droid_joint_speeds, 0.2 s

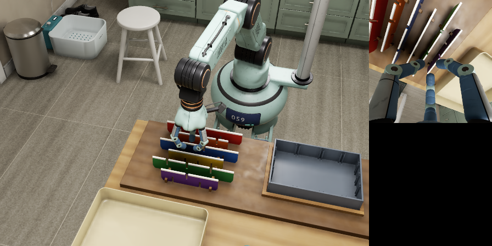R joints 11 23 63 2 82 -14, 545 -102 163, 0 -1 -100, 100 5 0, 26, tips 0 -21 147, 18 10 147, -18 10 147. Torso joints 152. Base. Camera 1412 103 1085, -70 -18 -69, -26 97 1

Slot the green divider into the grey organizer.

[0.01, 0.08, -0.07, 0.01, 0.03, 0.07, 0.82, 0.000, 0.000, 0.000, 0.000, 0.000, 0.000, 0.000, 0.000, 0.000, 0.000, 0.000, 0.000, 0.00]
